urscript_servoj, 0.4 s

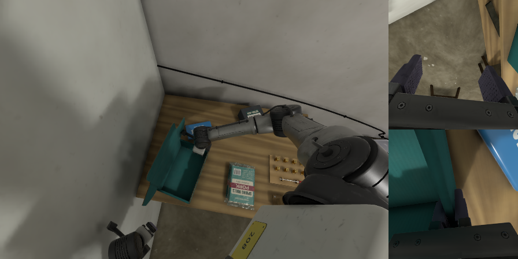R joints 15 43 -58 95 38 -69 27, 352 -269 63, 0 0 -100, 34 -94 0, 9. L joints -14 14 -23 122 7 -103 27, 270 170 158, 0 0 -100, 0 -100 0, 94. Torso joints 611. Base. Head -49 66. Camera 199 -45 917, 27 -31 -91, -75 -66 0
servoj([0.2695, 0.7529, -1.0092, 1.6649, 0.6649, -1.2126, 0.4628]) # right
rq_move(230) # right
servoj([-0.2422, 0.2470, -0.3946, 2.1264, 0.1299, -1.8037, 0.4755]) # left
rq_move(0) # left
set_torso([0.611])
set_base([0.000, 0.000, 0.0000])
set_head([-0.8508, 1.1512])

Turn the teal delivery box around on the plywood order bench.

servoj([0.3113, 0.7350, -1.0296, 1.6288, 0.6858, -1.2143, 0.3643]) # right
rq_move(255) # right
servoj([-0.2421, 0.2469, -0.3941, 2.1267, 0.1309, -1.8043, 0.4753]) # left
set_base([0.000, 0.000, 0.0002])
